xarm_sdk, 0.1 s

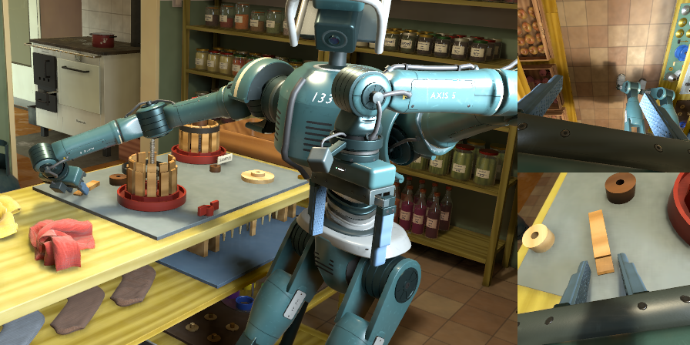R 346 -675 830, -61 -46 -64, -59 81 0, 40. L 410 430 1100, 0 0 -100, 0 -100 0, 110. Base. Camera 1024 998 1446, -60 -75 -29, -79 61 6
right.set_servo_cartesian([345.5, -674.7, 830.3, -179.7, -49.9, -143.8])
right.set_gripper_position(306)
left.set_servo_cartesian([409.6, 429.7, 1099.7, -180.0, 0.0, 0.0])
left.set_gripper_position(850)
base.move(0.0, 0.0, 0.0)

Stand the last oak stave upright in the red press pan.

right.set_servo_cartesian([345.9, -674.7, 828.3, -179.8, -49.9, -143.6])
base.move(0.1, 0.0, 0.0)
